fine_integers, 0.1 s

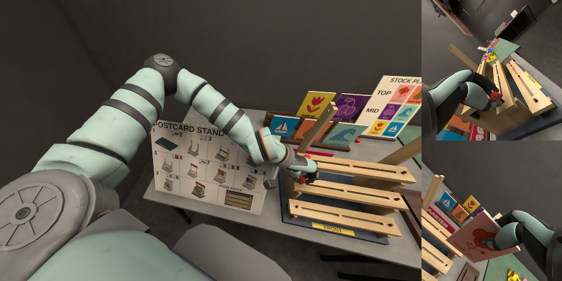R 451 -330 420, 16 5 -99, 95 25 17, 3, tips 13 31 105, 21 46 106, 6 47 106. L 402 -99 162, 8 -29 -95, -42 86 -30, 10, tips 13 -28 105, 21 -52 105, 5 -51 106. Base. Head 28 44. Camera 124 37 575, 55 34 -77, 47 -88 -6
45060,-32989,42031,18519,24058,2056,309,1313,3058,10484,2062,4584,10597,586,4670,10555,40166,-9880,16241,-6804,30102,-4706,1030,1300,-2842,10467,2054,-5203,10519,499,-5060,10554,0,0,0,4889,7722

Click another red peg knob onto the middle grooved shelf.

45035,-32984,42061,18511,24054,2038,0,1357,3488,10373,2004,4353,10522,567,4489,10482,40148,-9938,16129,-6763,29923,-4124,0,1308,-3471,10318,1984,-4843,10420,479,-4744,10423,6,3,-1,4874,7721
